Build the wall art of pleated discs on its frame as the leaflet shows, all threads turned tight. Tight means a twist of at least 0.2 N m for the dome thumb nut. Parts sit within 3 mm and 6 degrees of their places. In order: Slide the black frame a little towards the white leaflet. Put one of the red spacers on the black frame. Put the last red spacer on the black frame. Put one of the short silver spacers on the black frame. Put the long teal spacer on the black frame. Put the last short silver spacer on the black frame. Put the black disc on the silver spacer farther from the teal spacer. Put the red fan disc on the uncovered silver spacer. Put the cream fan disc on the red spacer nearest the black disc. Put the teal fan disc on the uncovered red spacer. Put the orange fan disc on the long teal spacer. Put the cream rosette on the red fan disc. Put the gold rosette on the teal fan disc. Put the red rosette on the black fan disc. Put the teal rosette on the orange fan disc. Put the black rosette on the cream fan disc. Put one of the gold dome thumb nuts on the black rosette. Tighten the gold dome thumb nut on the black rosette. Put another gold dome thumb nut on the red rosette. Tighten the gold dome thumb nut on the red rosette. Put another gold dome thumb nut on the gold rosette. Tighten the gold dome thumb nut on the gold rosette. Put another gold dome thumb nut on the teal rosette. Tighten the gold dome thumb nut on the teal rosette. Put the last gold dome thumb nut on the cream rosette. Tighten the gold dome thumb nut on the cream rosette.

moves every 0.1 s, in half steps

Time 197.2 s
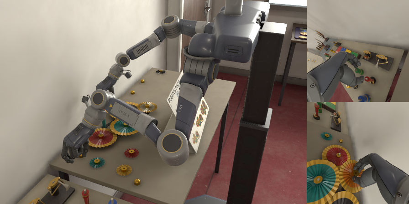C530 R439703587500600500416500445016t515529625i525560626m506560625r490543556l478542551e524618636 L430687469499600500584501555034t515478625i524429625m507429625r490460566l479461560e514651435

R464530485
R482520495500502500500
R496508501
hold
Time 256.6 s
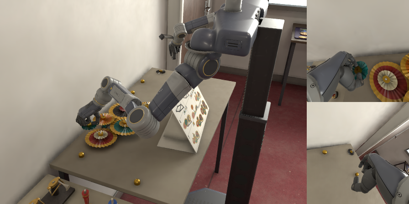C530 R530687701500600500485500599019t517523606i517571608m506544574r490540566l478539560e610609678 L426705542500600500599500516011t518472607i518436608m506455563r490457556l478458551e491655479

B513443500
L502498496 B513442501
B512445501
B511450500
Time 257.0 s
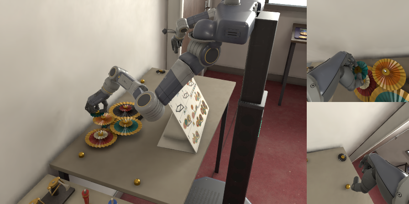C530 R536687727500600499485501599019t517523606i517571608m506544574r490540566l478539560e615609703 L431704567500600500599500516011t518472607i518436608m506455563r490457556l478458551e496655504

B510457500
B508466500
B505476500
B502488500
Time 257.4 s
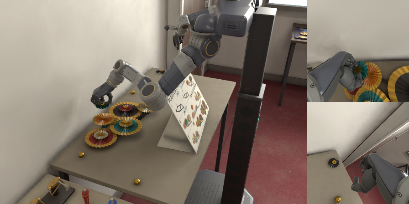C530 R540688746500600499485501599019t517523606i517571608m506544574r490540566l478539560e619609719 L435704587500600499599500516011t518472607i518436608m506455563r490457556l478458551e500655520

hold
hold
hold
hold
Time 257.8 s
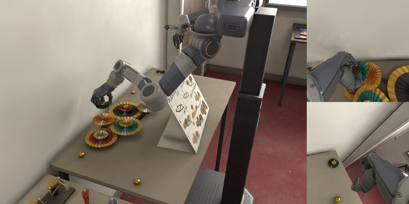C530 R540687746500600500485500599019t517523606i517571608m506544574r490540566l478539560e619609720 L435704586500600500599500516011t518472607i518436608m506455563r490457556l478458551e500655520

hold
hold
hold
hold
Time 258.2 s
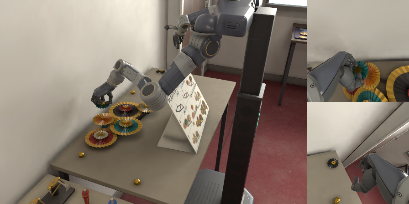C530 R540687747500600499485501599019t517523606i517571608m506544574r490540566l478539560e619609720 L436704587500600500599500516011t518472607i518436608m506455563r490457556l478458551e500655521

hold
L501502497
L500514493
L501528490
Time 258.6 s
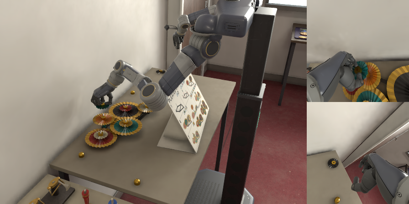C530 R540687746500600500485500599019t517523606i517571608m506544574r490540566l478539560e619609720 L435706586500600500599500516011t518472607i518436608m506455563r490457556l478458551e500655520

L501534490
L501534494
L501520497
L502506499t498497498
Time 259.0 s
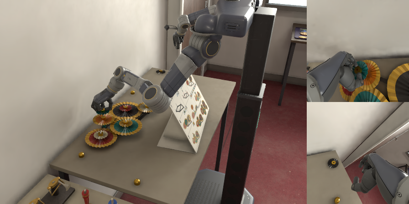C530 R540687746500600500485500599019t517523606i517571608m506544574r490540566l478539560e619609720 L435712585500600500599500516011t518472607i518436608m506455563r490457556l478458551e502658521

hold
hold
hold
L502504499
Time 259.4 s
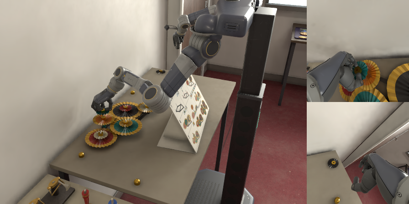C530 R540687746500600499485500599019t517523606i517571608m506544574r490540566l478539560e619609720 L435713585500600500599500516011t516471607i518436608m506455563r490457556l478458551e502658521

L503508501502500499500
L503510501
L502508499
L502508499
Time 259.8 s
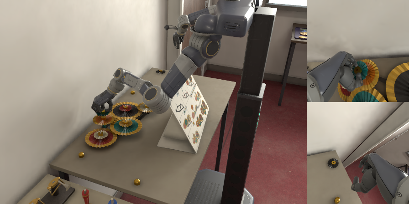C530 R540687746500600499485500599019t517523606i517571608m506544574r490540566l478539560e619609720 L435715585500600500599500516011t516471607i518436608m506455563r490457556l478458551e503659521

L502506499
L502506499
L501506497e496496501
L501508497
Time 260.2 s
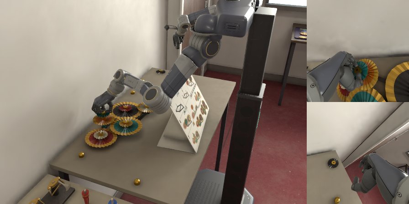C530 R540687746500600499485500599019t517523606i517571608m506544574r490540566l478539560e619609720 L435716585500600500599500516011t516471607i518436608m506455563r490457556l478458551e503659521

L501508497
L502508499
L502510499
L502510499
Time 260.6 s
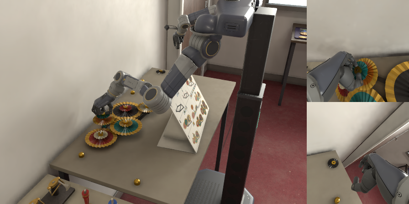C530 R540687746500600499485500599019t517523606i517571608m506544574r490540566l478539560e619609720 L435719585500600500599500516011t516471607i518436608m506455563r490457556l478458551e503659522

L502508499
L502508499
L503508498
hold
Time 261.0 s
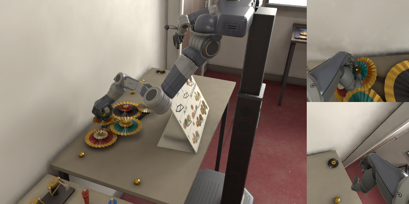C530 R540687746500600500485500599019t517523606i517571608m506544574r490540566l478539560e619609720 L435721585500600500599500516011t516471607i518436608m506455563r490457556l478458551e504660522

hold
hold
R492512503 Lt500499499i500504498
R483526507 L501500497t500500501i500501500
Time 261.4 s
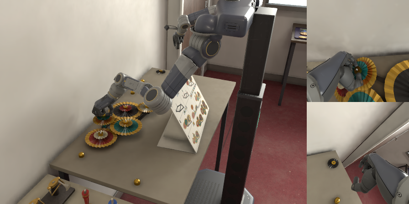C530 R539688747500600499485500599019t517523606i517571608m506544574r490540566l478539560e618610720 L435721585500600501599500516011t516471607i518436608m506455563r490457556l478458551e504660522

R473540513502500499500 Lt500502500i500499500
R464552519 L501496497t499503500i500497500
R458562523e446544509 L502482499t499504501i500496500
R453568524e440544506 L501462497498500501500t499505500i499494500m500501503r500501502l500501501
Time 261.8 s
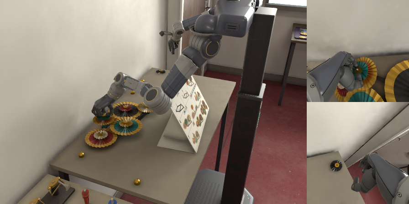C530 R533698750500600500485500599019t517523606i517571608m506544574r490540566l478539560e609618722 L435720585500600500599500516015t516474607i518434608m506455563r490457556l478458551e504660522

R452570525e439546502 L501438490498498501500t500503499m500501506r500503503l501502505
R453570524e438546497 L503420479500496500500t501501499i499498500r500502506l500501504
R458564523e441544494 L507414457500492500500m500500506r500501504l501502504
R463556520e446540490 L509418434500486500500m500500505l501501504
